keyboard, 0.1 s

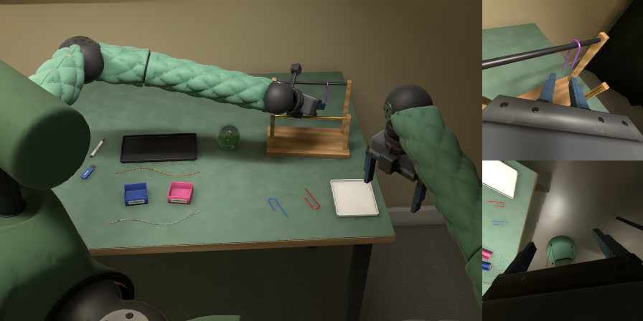R 310 922 1011, 0 100 0, 67 0 -74, 110. L 214 1083 1556, 59 52 62, 75 -7 -66, 26. Camera 2025, 0 64 77, 100 0 0

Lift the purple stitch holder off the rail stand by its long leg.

L> d4 f5 w5 x8
